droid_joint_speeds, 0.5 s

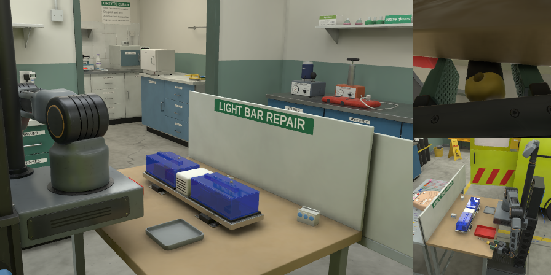R joints -102 81 78 -58 96 -18, 135 394 20, 94 -33 -8, 33 94 0, 62. Torso joints 582. Base. Camera -241 -951 513, 57 79 -23, 81 -58 2

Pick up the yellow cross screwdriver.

[0.01, -0.02, 0.00, -0.01, 0.01, -0.01, 0.76, 0.000, 0.000, 0.000, 0.000]
